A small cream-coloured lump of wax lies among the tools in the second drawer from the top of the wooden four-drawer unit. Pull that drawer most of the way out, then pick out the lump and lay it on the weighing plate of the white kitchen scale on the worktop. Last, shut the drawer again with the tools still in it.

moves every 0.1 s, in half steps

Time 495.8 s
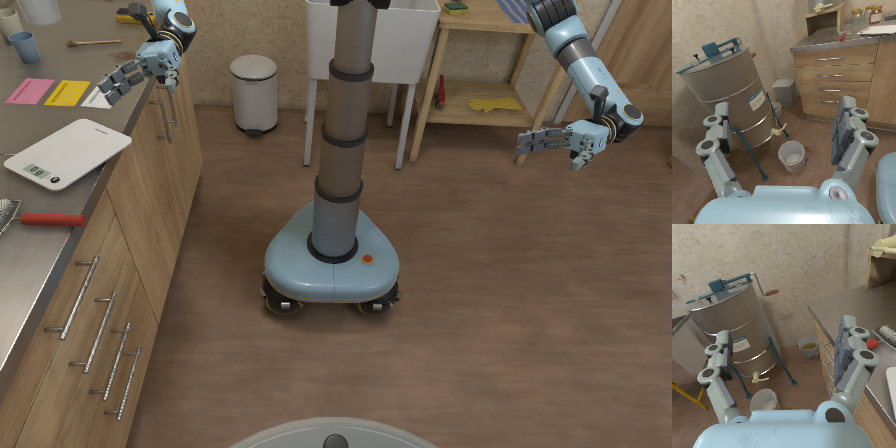C546 R416616439491508401403523510104e398577564 L612629431414507450454528584104e635595528

R500500500500500500460
R496500495498504496460
R490500489495510490460
R482500479490516482460
R476500471487524475460
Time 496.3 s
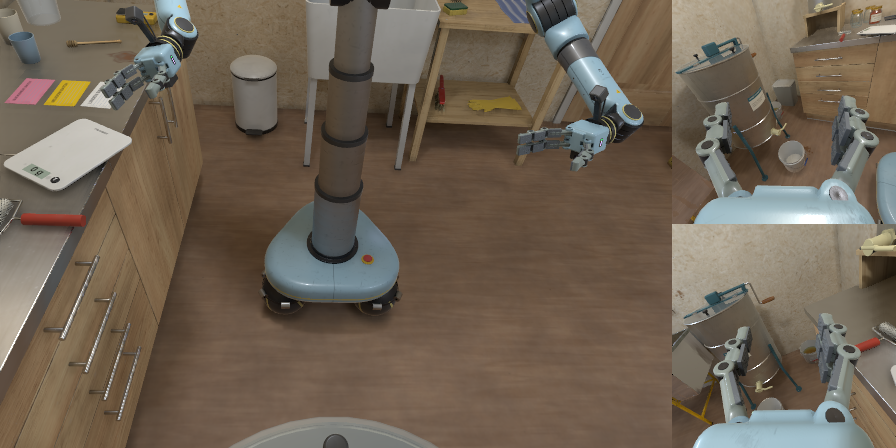C546 R414616436483504401407532517064e402582564 L612629431414507450454528584104e635595528

R470504462484532469460
R468506454480536464473
R469512448479538461500
R471514444479538461500
R474518439481540459500
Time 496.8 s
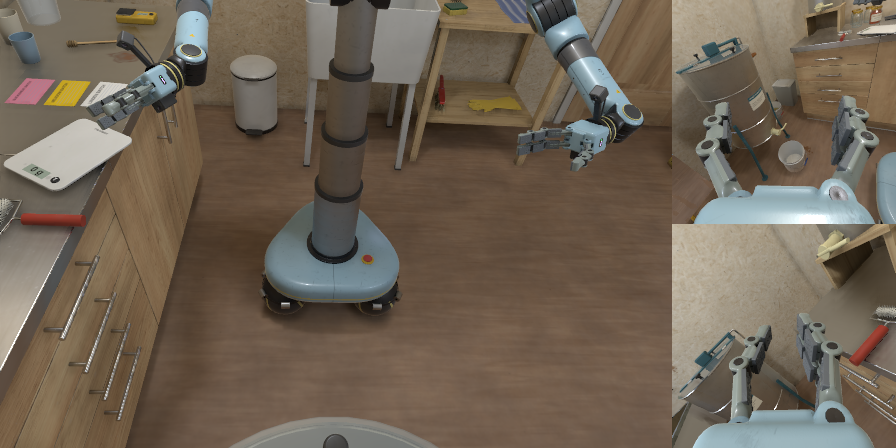C546 R407618425456498410428561534030e423602553 L612629431414507450454528584104e635595528

R479522435481540459500
R484526431482540461500
R489528427484542462500
R491526424485542460500
R494524423486542458500
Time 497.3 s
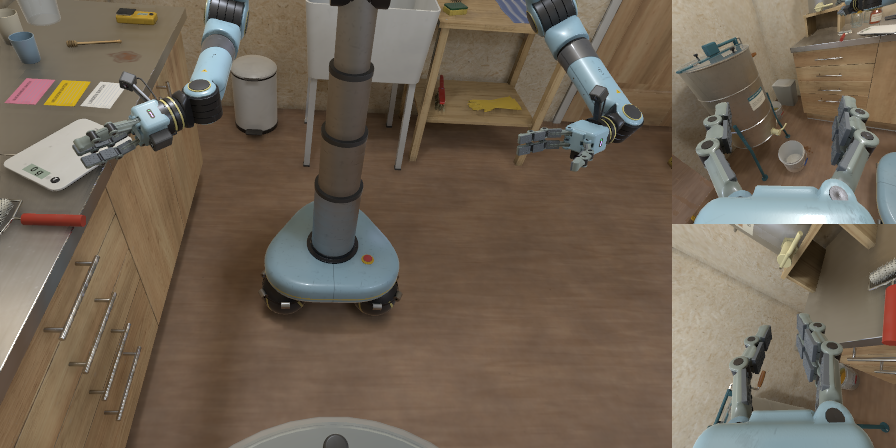C546 R402625404425506435473587540030e444612524 L612629431414507450454528584104e635595528

R495522429488542459500
R496520434488542459500
R496518443488542459500
R496514450488542459500
R497510460488542459500
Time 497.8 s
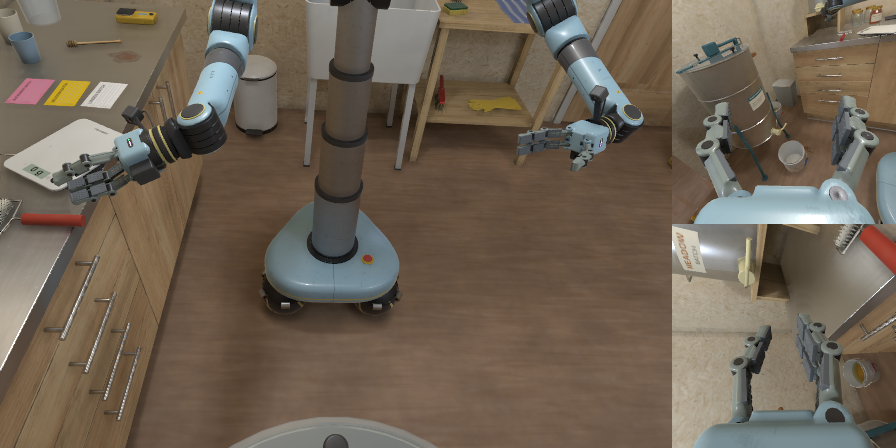C546 R401630389411529464519593530030e454603491 L612629431414507450454528584104e635595528

R499508468488542459500
R502506478488538462500
R504504486491536466500
R503502492492528471500
R501500494494520480500
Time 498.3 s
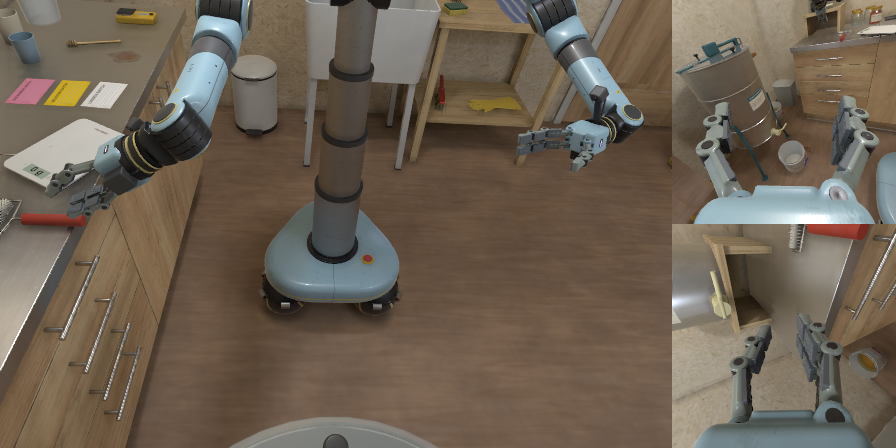C546 R401631384416553487552585510030e454587470 L612629431414507450454528584104e635595528

R501500498497512489500
hold
hold
R500500500
R500502500 L499500502
R500506500e499510502 L500506500e500506500
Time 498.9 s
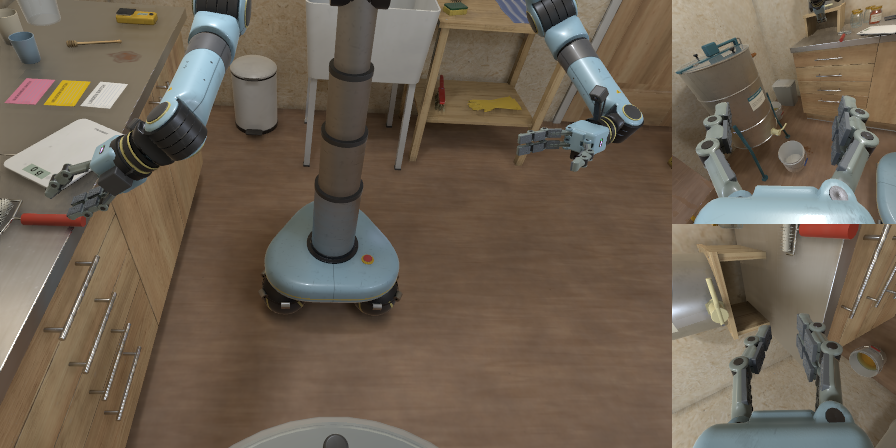C546 R401631384417555490555583508030e454584467 L612629431414507450454528584104e635595528

R500512500e499518502 L500514500e500514500
R499520502e499526502 L500520500e502522501
R500526500e499530502 L499526502e502526501
R500534500e499536502 L501532503e502534501
R500540500e499544502 L500540500e500540500
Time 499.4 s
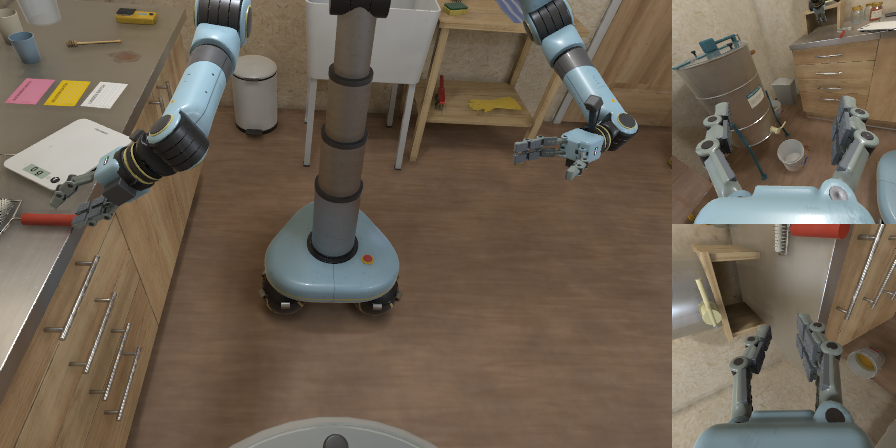C546 R401637384417555490555583508030e454590468 L612635431413507450454528584104e635601528

R500546500e499548502 L500546500e498546499
R499552502e500548500 L500552500e497548498
R500558500e501544498 L499556502e494548494
R500550500e500544500 L500550500e498546496
R500546500e499548502 L500546500e500544500
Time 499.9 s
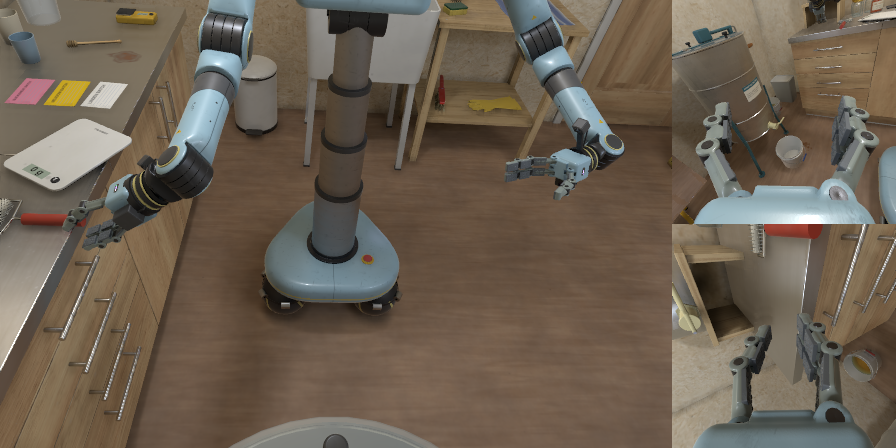C546 R401650384417555490554583508030e454602467 L612647431413506450454528584104e634614527

R500544500e499550502 L502546501e500544500
R499546502e499550502 L501546503e500546500
R500544500e499550502 L500544500e500544500
R499546502e499550502 L500544500e502544501
R499548502e499550502 L500546500e500544500
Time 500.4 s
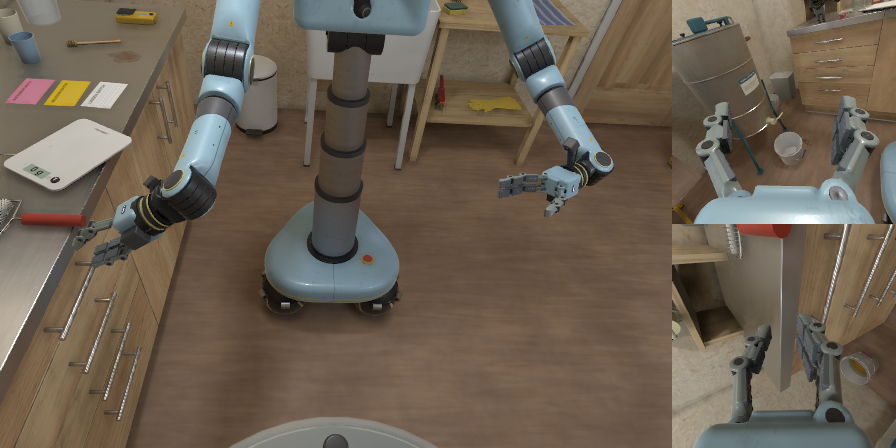C546 R401662384417555490554583508030e454615467 L612659431413507450454528584104e634626527

R500544500e499550502 L499544502e502544501
R500544500e499550502 L500544500e502544501
R502542501e501552503 L500542500e503544502
R499546502e499552502 L500544500e502544501
R500544500e499550502 L499544502e502544501
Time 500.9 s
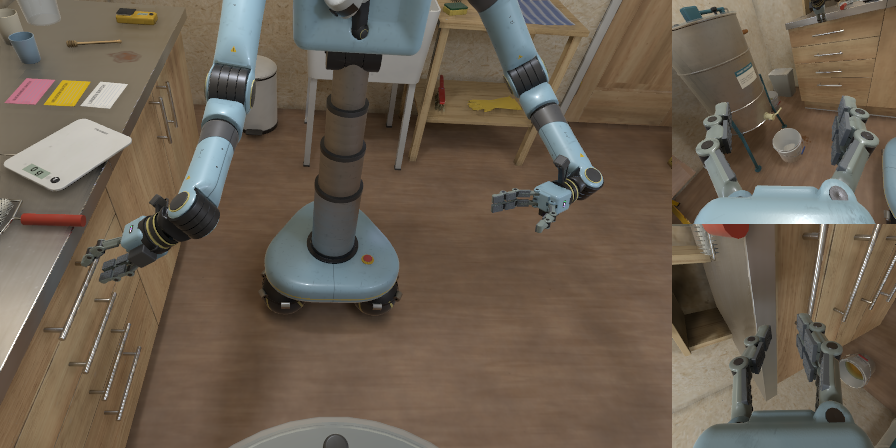C546 R401675384417555490555583508030e454628468 L612672431414507450454528584104e634637528

R500546500e499550502 L499546502e500544500
R500544500e499550502 L500544500e502544501
R499546502e499552502 L500546500e502544501
R499544502e499552502 L502544501e502544501
R500542500e499552502 L499542502e503542502
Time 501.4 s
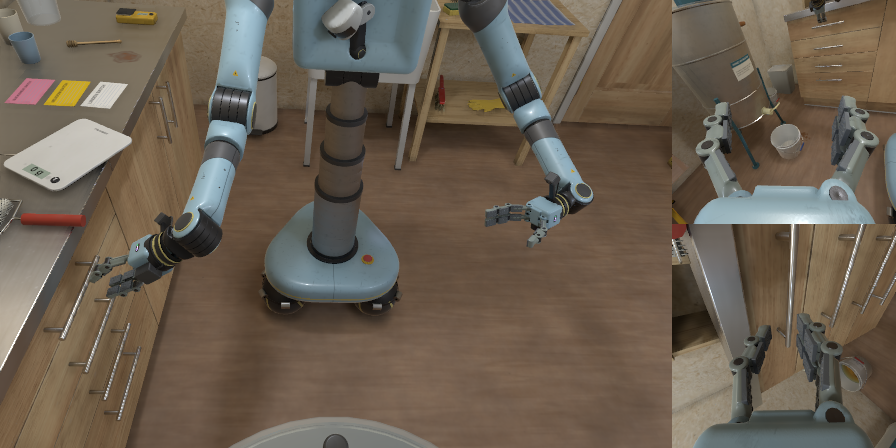C546 R401687384417555490555583508030e454641468 L612684431414507450454528584104e635649528

R500542500e499552502 L499544502e503544502
R499546502e499552502 L499546502e502544501
R499546502e499552502 L500544500e503542499
R500544500e499550502 L500542500e503542499
R500544500e499550502 L500544500e503542499
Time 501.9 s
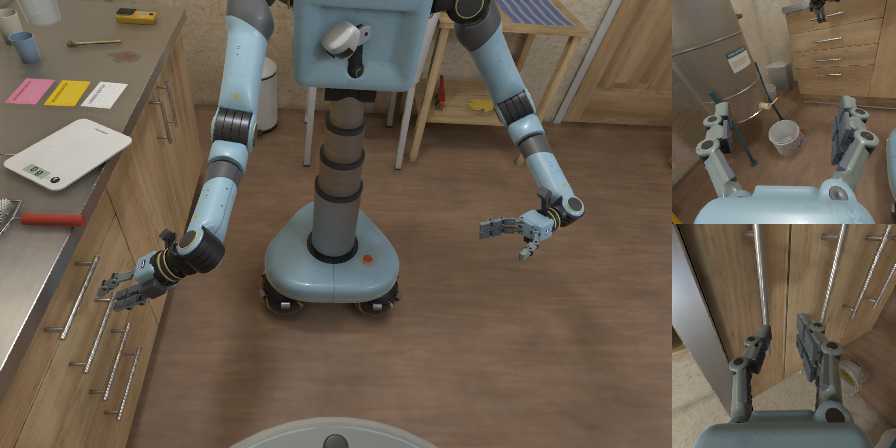C546 R401698384417555490554583508030e454655468 L612696431413507450454528584104e635660528

R500540500e499552502 L502542501e503540502
R500542500e499552502 L502542501e503542502
R500544500e499552502 L499544502e503542502
R499546502e499554502 L500546500e502542501
R500542500e499554502 L500544500e504542500
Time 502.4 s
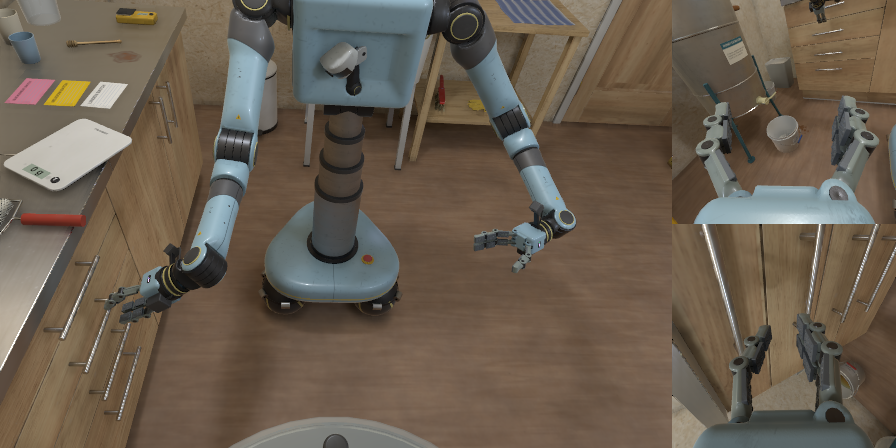C546 R401710384417555490554584508030e453668469 L612707431414507450454528584104e636671528

R502542501e499554502 L500542500e506542501
R500542500e499554502 L500542500e505542503
R499544502e499554502 L500542500e504542500
R499544502e499554502 L500544500e504542500
R500542500e499554502 L500540500e506540501
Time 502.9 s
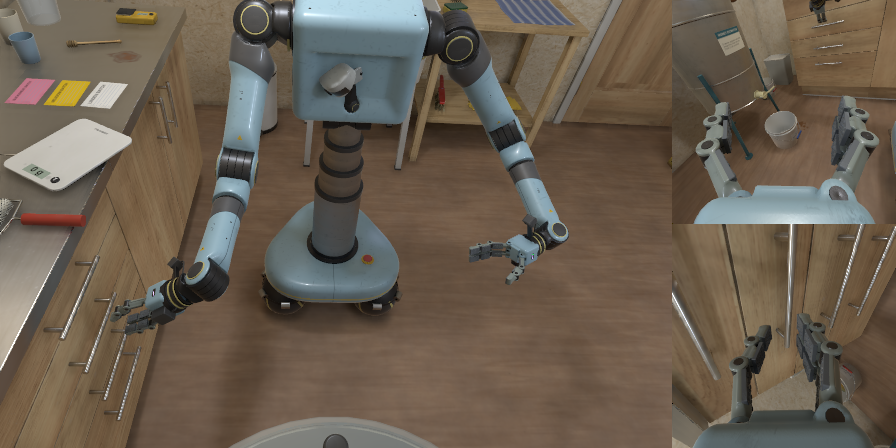C546 R401721384417555490554584508030e453682469 L612719431414507450454528584104e637682528

R500536500e497554501 L500536500e508538505
R500528500e497550501 L499528502e510532506
R500520500e499538502 L499520502e508524505
R500512500e499522502 L500514500e504514500
R500506500
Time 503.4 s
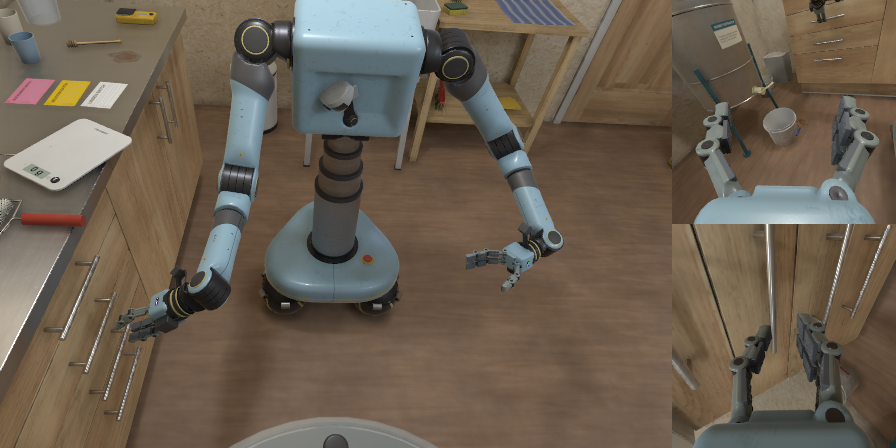C546 R401728384417555490554584508030e453693469 L612726431413507450454528584104e639690529

R500502500
hold
hold
E502498
E514481
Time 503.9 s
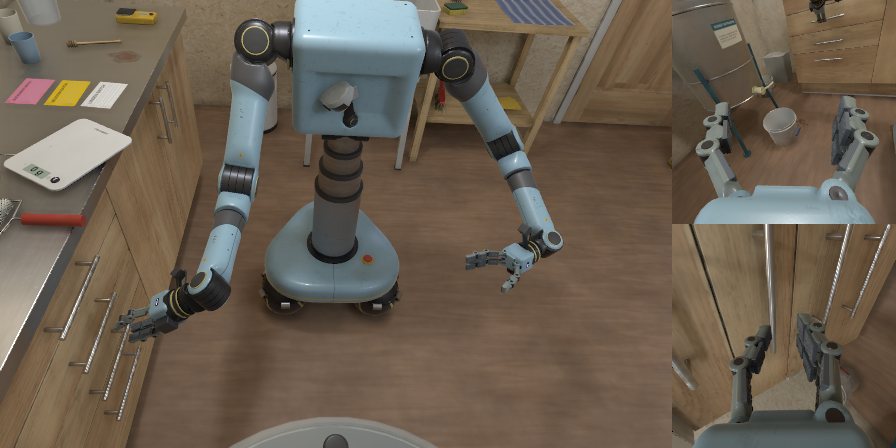C546 R401728384417555490554584508030e453693469 L612726431413507450454528584104e639690529

E535453
E556423
E568408
E562415
E542442
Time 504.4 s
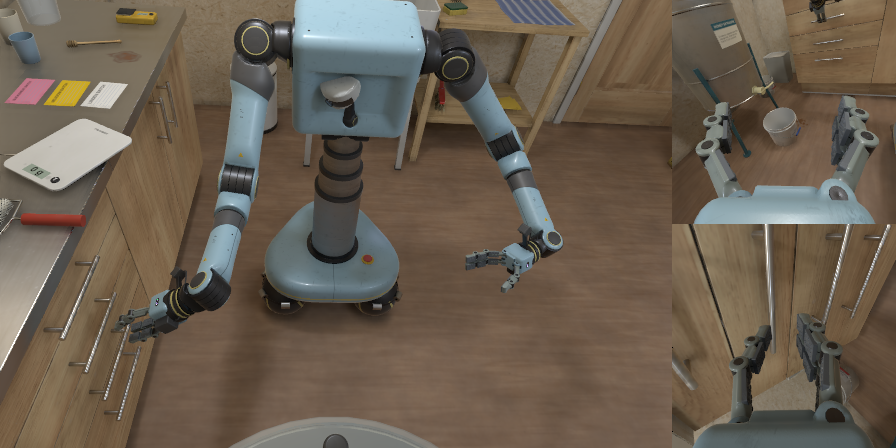C546 R401728384417555490554584508030e453693469 L612726431413507450454528584104e639690529

hold
hold
hold
hold
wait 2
R485500497499504496500
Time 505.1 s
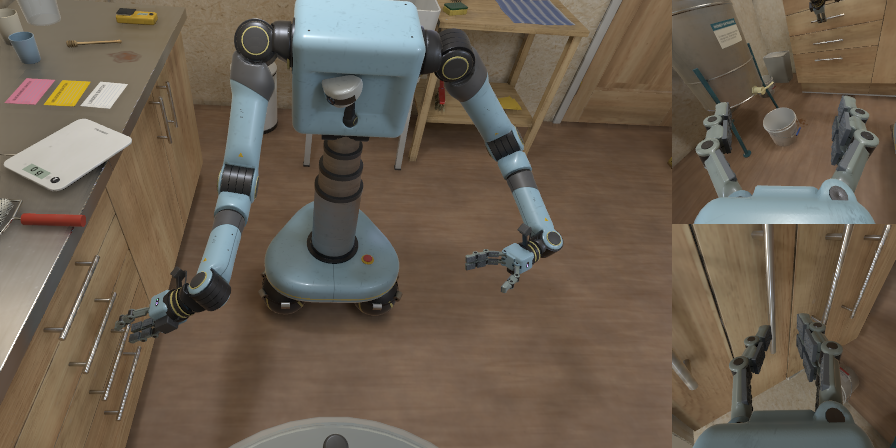C546 R401728384417555490554584508030e453693469 L612726431413507450454528584104e639690529

R468500492499508493500
R450502489500510490500
R441510491500512490500
R442516493499508493500
R452522495499504496500
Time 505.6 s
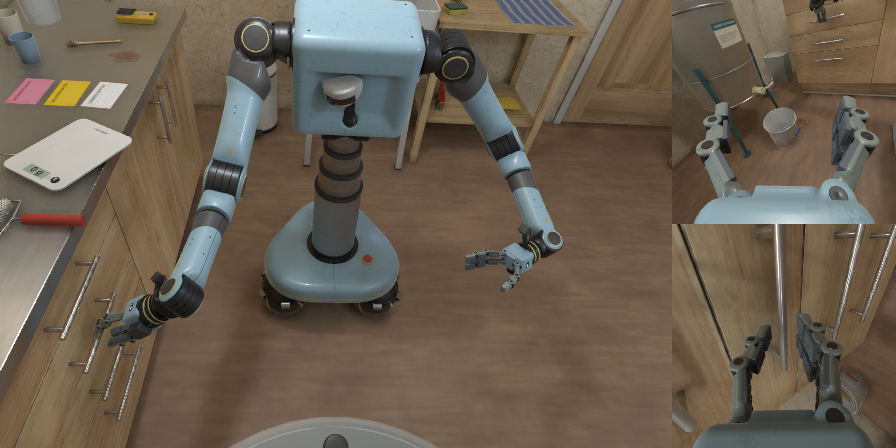C546 R389730382420560497560580503030e445685462 L612726431413507450454528584104e639690529

R465522498
R475518497
R486510499
hold
hold
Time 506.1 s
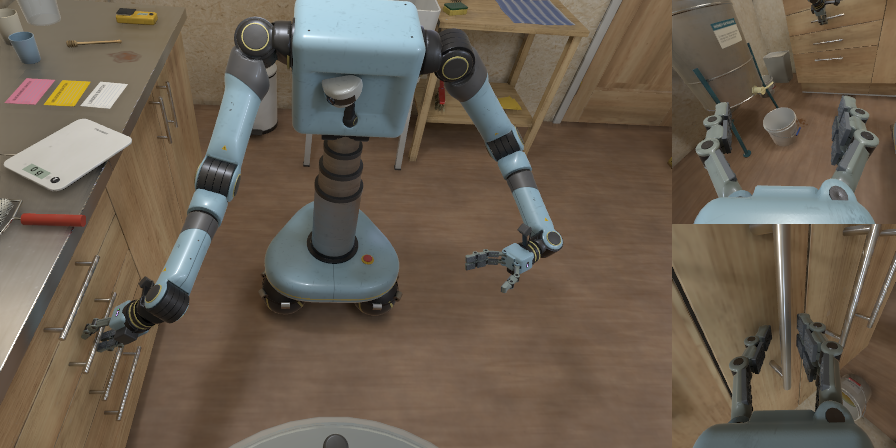C546 R383734382421561497561579502030e443682460 L612726431413507450454528584104e639690529

R500500500502500499470
hold
R498500501500500500500
hold
hold
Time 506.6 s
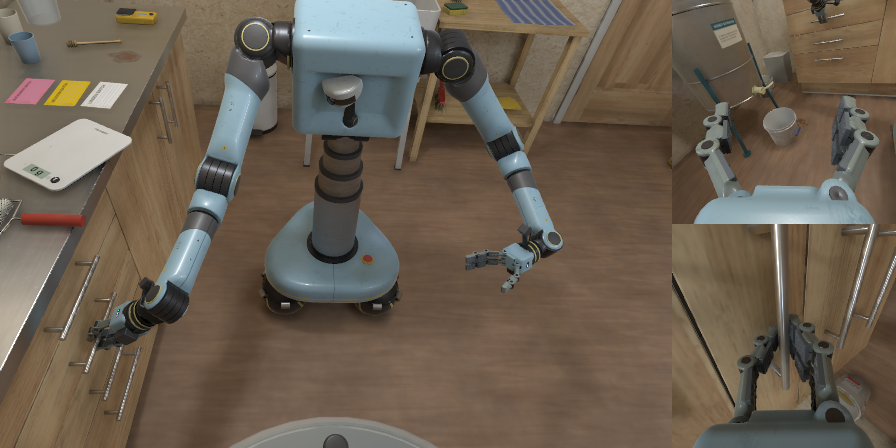C546 R384735381421562497562579502005e443682460 L612726431414507450454528584104e639690529

R498498501
hold
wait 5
R515498503502500496500
R535500502501500492500
R566500505501498486500
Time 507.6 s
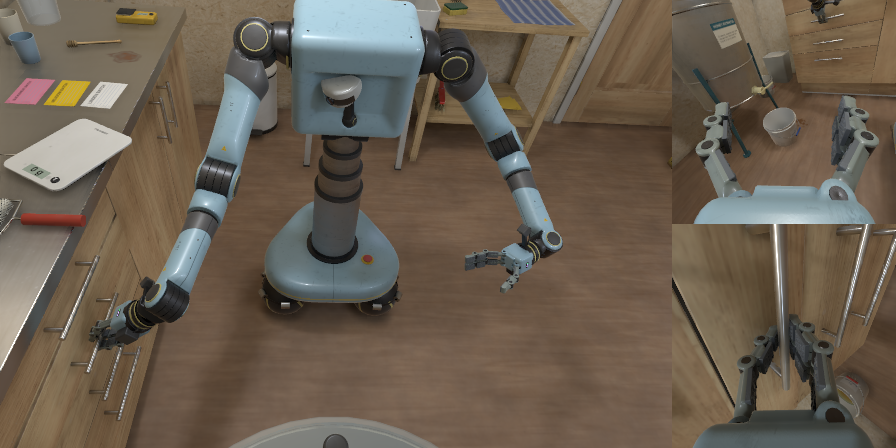C546 R385735382423564497564577502005e443683460 L612726431413507450454528584104e639690529

R596500507502500480500
R617500508503500475500
R619500507501500473500
R610500506503498475500
R606500507503498475500
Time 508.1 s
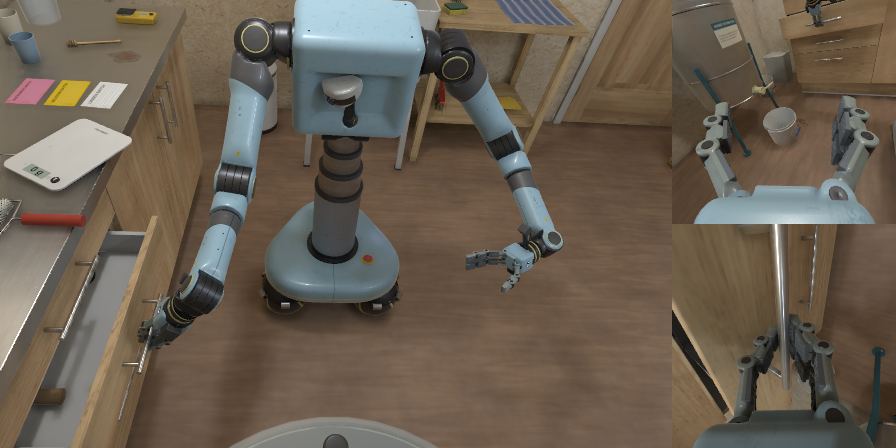C546 R414735382438579498579562502005e452688463 L612726431414507450454528584104e639690529

R606500507503498475500 L500500500
R607500508501498473500
R609498507503498472500
R609498507503498475500
R609496507502498477500
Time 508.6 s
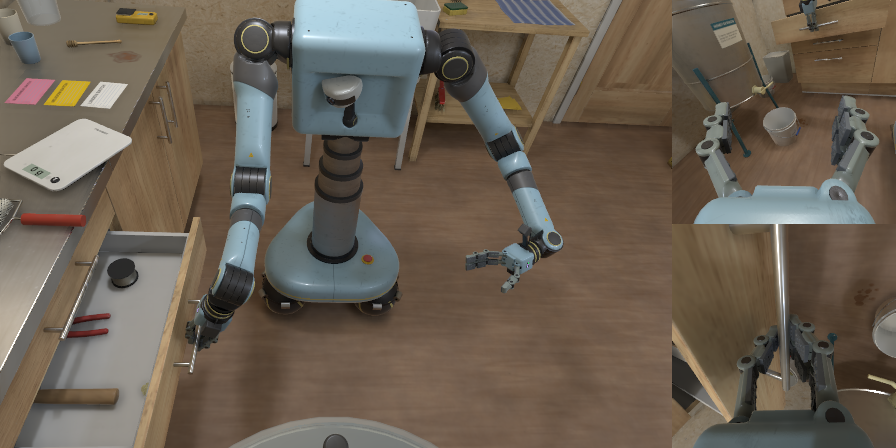C546 R440736383457590498590543502005e462689464 L612726431413507450454528584104e639690529

R610496509504498479500
R608496510503498485500
R607494508
R602494508
R594494508 L498498501
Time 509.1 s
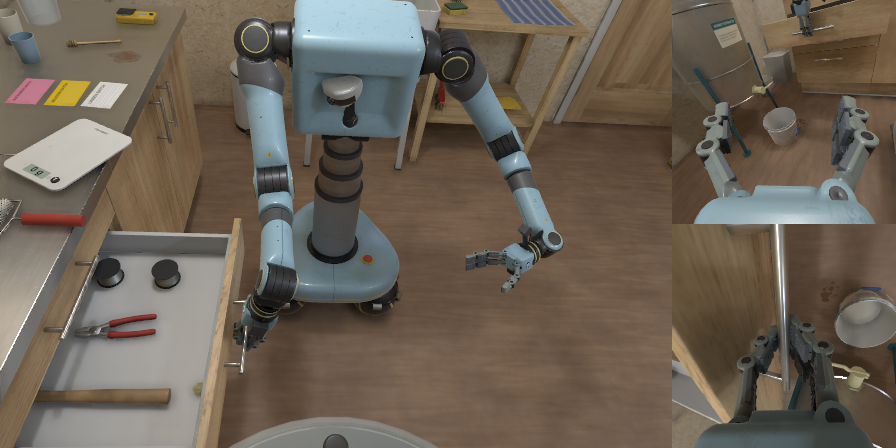C546 R467736384465594498594535502005e476688464 L612726431413507450454528584104e639690529

R573494508
R552494507
R525494505502498499500
R509494505 L501498502
hold
hold
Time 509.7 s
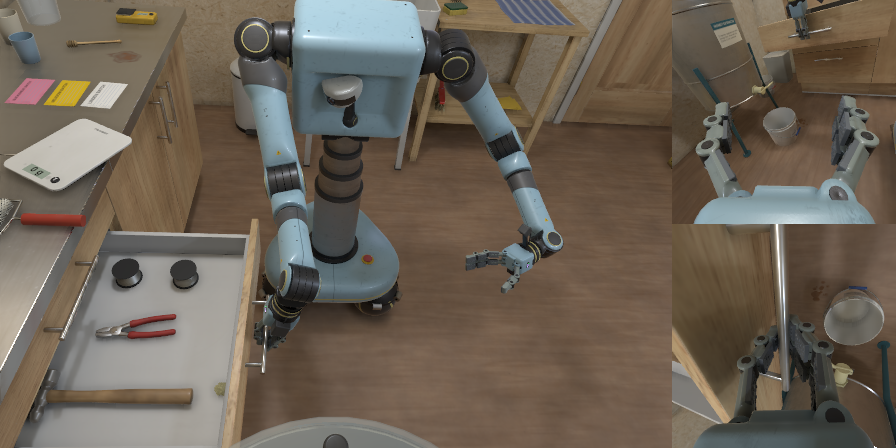C546 R476736384465594498594535503005e483686464 L612726431413507450454528584104e639690529

R501494504502498499521
hold
hold
hold
R500498500501500502504
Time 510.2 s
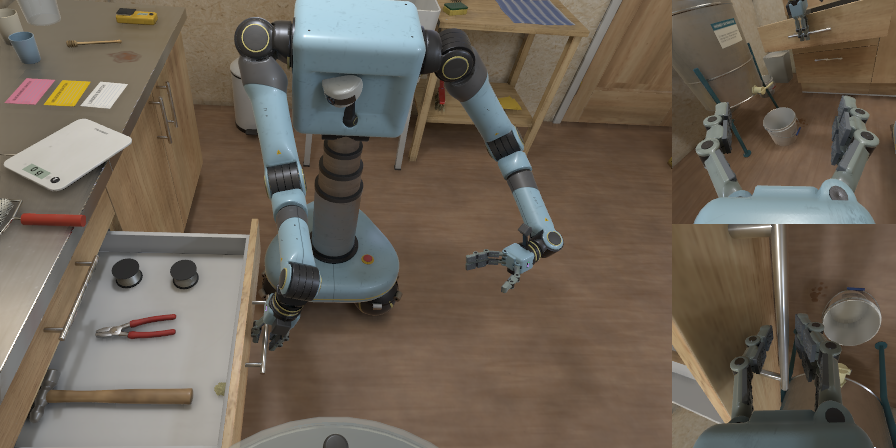C546 R476735385466594499594534504027e483686464 L613726431413507450454528584104e639690529

R506480501
R513458497502498499513
R521438485502488490500
R527428473506474485500
R523426461509458480500
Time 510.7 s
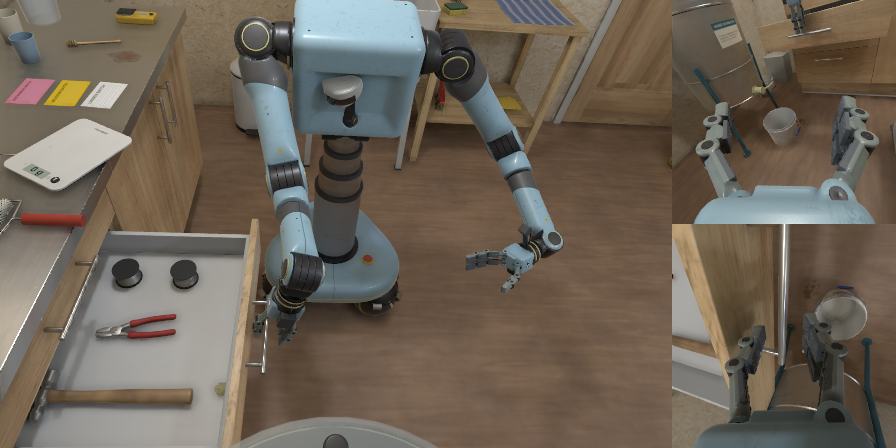C546 R479726383470595498595530509043e484682461 L612726431413507450454528584104e639690529

R512432457510448477500
R493438457509442480500
R477442459507440484500
R460448463506438488500
R445454467507438492500
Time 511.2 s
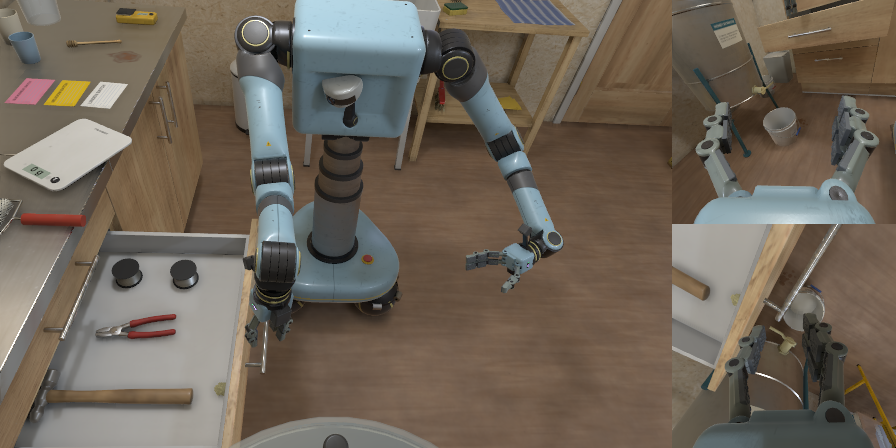C546 R477708371489599496579511560043e475671450 L613726431413507450454528584104e639690529

R433464472505438496500
R425470474504438499500
R420480477503436500500
R421484479503436500500
R428492481502438499500
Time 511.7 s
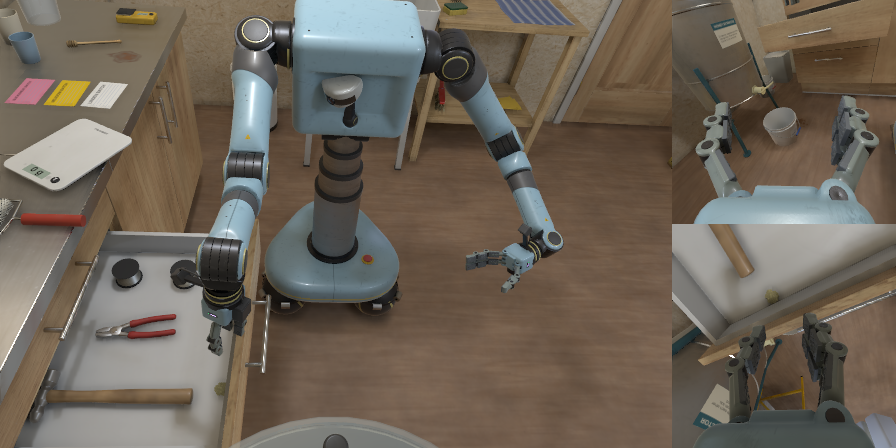C546 R458702365493600496535506593043e462663444 L612726431413507450454528584104e639690529

R436496482502438496500
R452500482501442494500
R466500484499450493500
R480498488498462494500
R487500493499474496500
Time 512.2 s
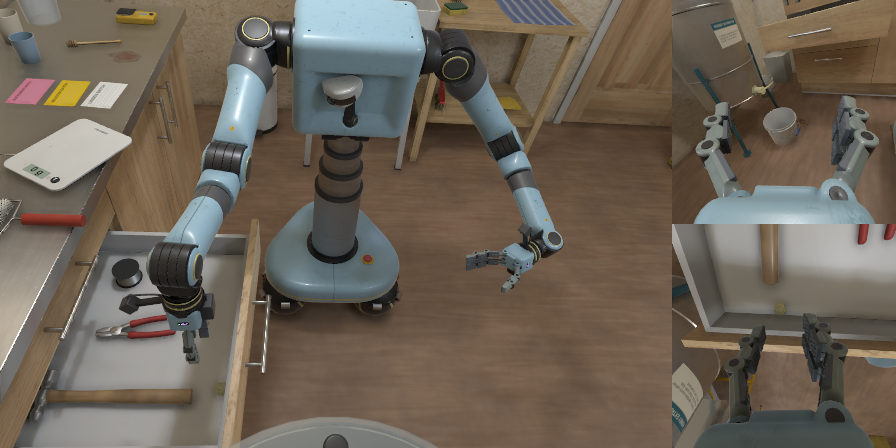C546 R447702361501600495489505599043e453656442 L612726431413507450454528584104e639690529

R495498497500486497500
hold
hold
R500500500
hold
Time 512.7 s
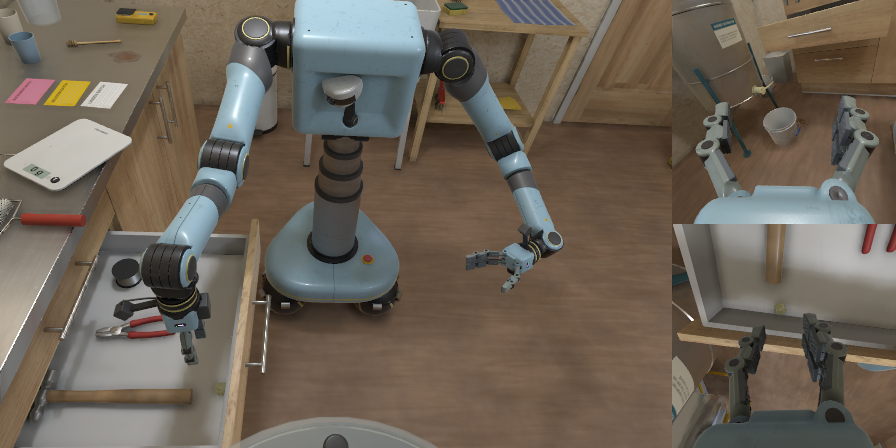C546 R446702360503600495483505598043e452655441 L612726431413507450454528584104e639690529

hold
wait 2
R500504500 L498504501
R498518501e500526500 L498516501e501514502
R498536501e499552498 L500534503e504530502
R500554503e499570498 L501550502e504542499
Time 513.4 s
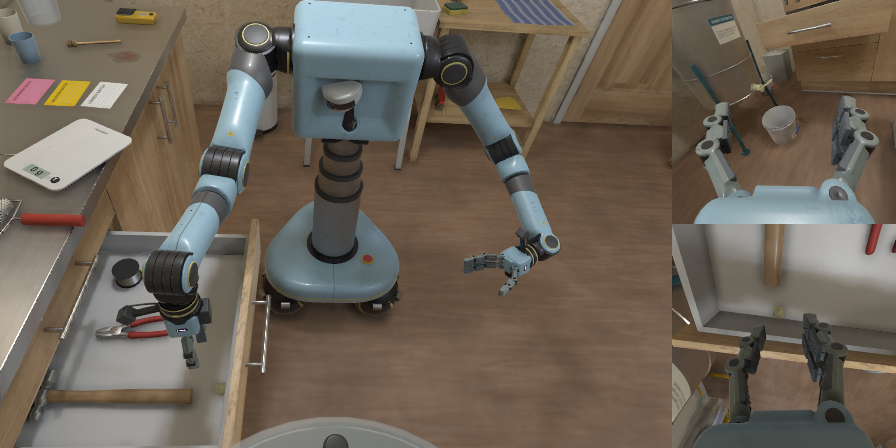C546 R446707360503600495483505598043e452660441 L612731431414507450454528584104e639693529

R500558500e499568498 L500556500500500500500e499546496
R500550503e497564497 L500550500e500544497
R500546500e499560496 L500544500e504540499
R500538500500500500500e499558496 L500538500e508536501
R500540500e498560494 L500540500e508536501
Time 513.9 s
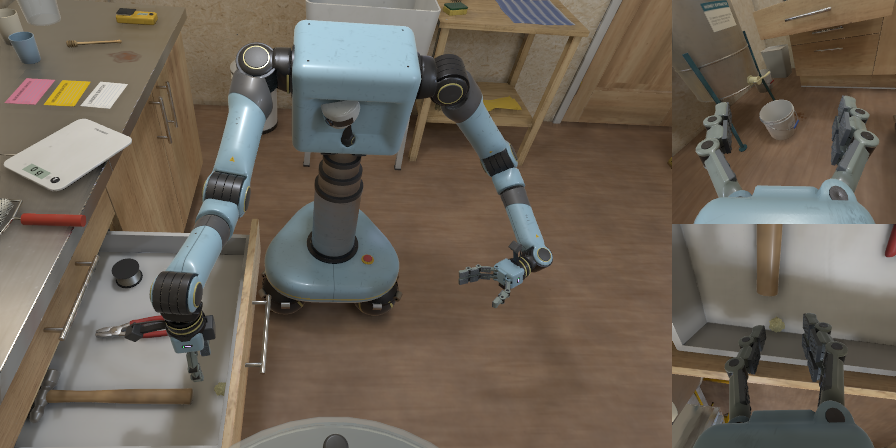C546 R446719360503600496483505598043e452676441 L612743431414507450454528584104e640704528

R498540501e498562494 L500542500e508538501
R500538500e498562494 L500540500e508536501
R500526500e498558494 L500528500e514530504
Re501536494 L500512500e514516504
R501498502 L500500500
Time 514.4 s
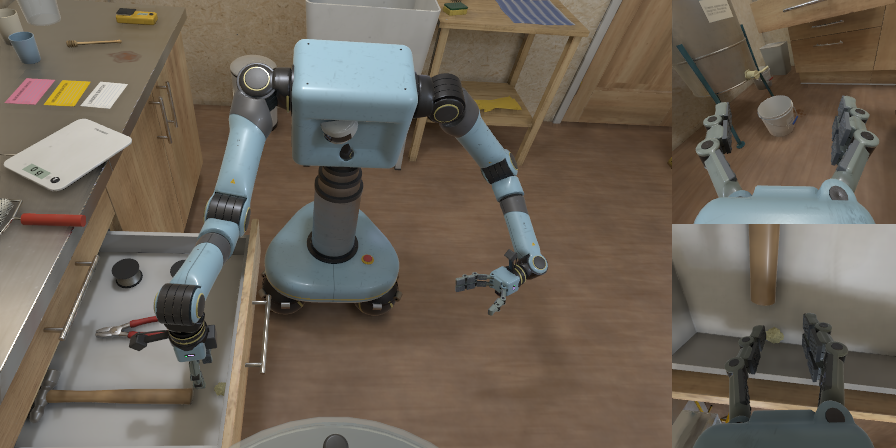C546 R446727360502600495483505598043e451691439 L612751431413507450454527584104e643712529

R500494500497500500500
hold
L500502500
hold
R509508498503498500500
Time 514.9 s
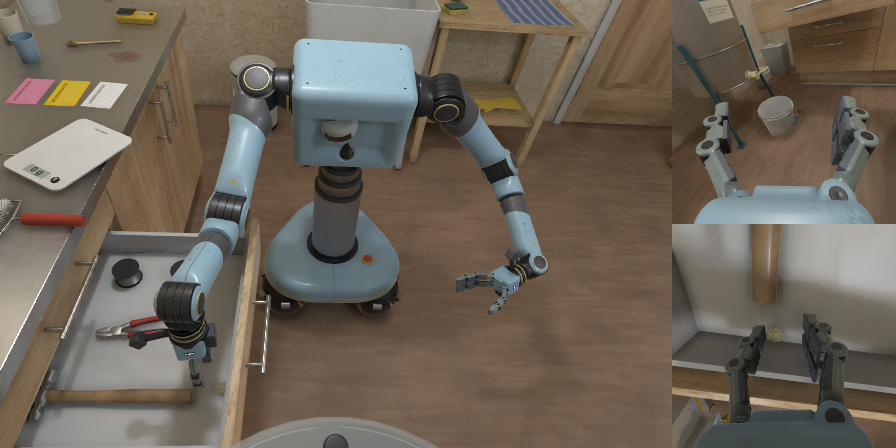C546 R446727360503600494483506598043e451691439 L612751431413507450454528584104e643712529

R518518493504494502500
R527526486505492503500
R530530483507492505500
R530528486505492503500
R525522493
